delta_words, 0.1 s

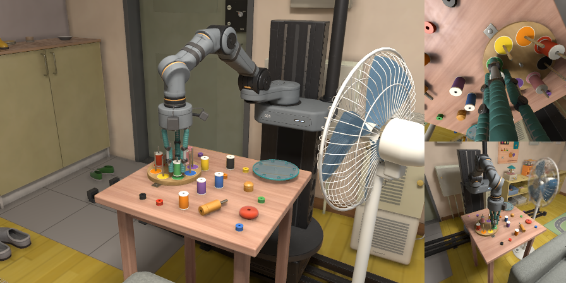R -109 497 1070, 0 100 1, -86 0 52, 26. Base. Camera 550, 0 36 93, 100 0 0

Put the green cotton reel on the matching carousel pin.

R down 8 tipaway 0 close 5
